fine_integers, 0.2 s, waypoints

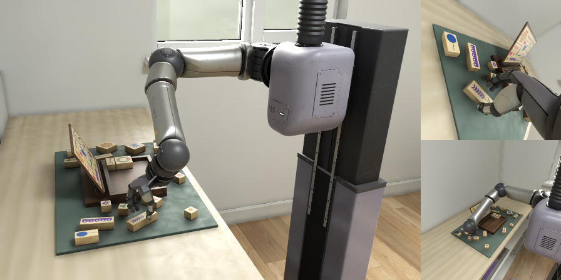R 474 -29 46, 0 0 -100, 41 -91 0, 37, tips 13 15 104, 20 64 105, 5 64 105, -8 34 56. Base. Camera 702 812 580, -41 -84 -37, -90 43 3
47363,-2900,4612,30692,6616,-44,3663,1288,1493,10427,1993,6407,10507,520,6423,10539,-817,3424,5582,0,0,0

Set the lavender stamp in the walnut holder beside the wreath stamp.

47403,-2851,3542,30701,6607,-38,3677,1288,1508,10450,1991,6355,10532,517,6400,10550,-815,3424,5593,-25,-7,-1
